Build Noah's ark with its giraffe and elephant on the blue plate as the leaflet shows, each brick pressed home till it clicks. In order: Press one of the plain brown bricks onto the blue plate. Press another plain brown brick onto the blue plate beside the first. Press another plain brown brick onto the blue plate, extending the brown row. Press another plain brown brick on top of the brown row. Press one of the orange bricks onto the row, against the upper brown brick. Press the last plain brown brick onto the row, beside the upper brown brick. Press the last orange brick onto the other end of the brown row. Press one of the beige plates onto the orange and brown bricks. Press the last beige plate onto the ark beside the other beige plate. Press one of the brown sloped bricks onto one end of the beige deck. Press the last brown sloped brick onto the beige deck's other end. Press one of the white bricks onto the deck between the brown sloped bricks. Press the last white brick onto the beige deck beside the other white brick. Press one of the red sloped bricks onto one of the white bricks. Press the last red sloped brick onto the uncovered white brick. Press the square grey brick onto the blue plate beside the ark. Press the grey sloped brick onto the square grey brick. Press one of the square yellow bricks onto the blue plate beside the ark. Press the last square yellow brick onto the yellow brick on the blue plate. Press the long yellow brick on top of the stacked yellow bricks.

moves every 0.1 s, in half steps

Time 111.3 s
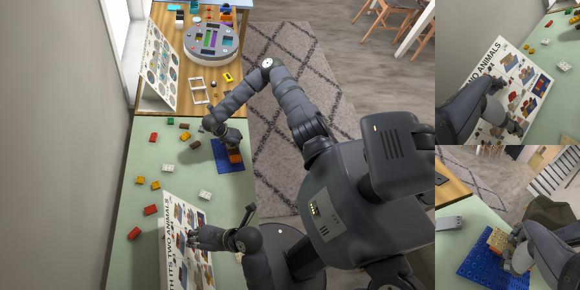C555 R536775438500600501598499521012t517528607i517567608m506543575r490540566l479539560e565680459 L514737316500600500594500467096t515512623i521394624m504394625r487393622l472396602e566732247

R504500502t499495501
R503496500t500500499
R503488500i498502500
R503480500t501502499i499499499
R503484500i500495499
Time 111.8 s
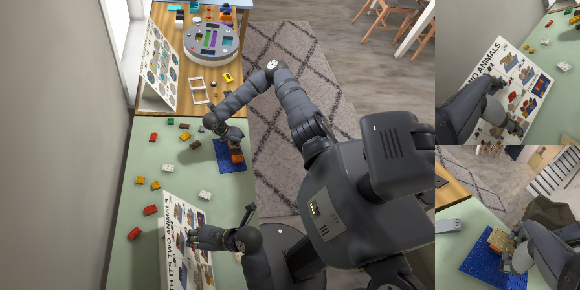C555 R537772439500600501598499521016t517527606i516573609m506543575r490541566l479539560e570683460 L514737316500600500594500467096t515512623i521394624m504394625r487393622l472396602e566732247

Rt500501500i501494498
R500500500i501495498
R500500500
Ri500498500
R502496499i500499500
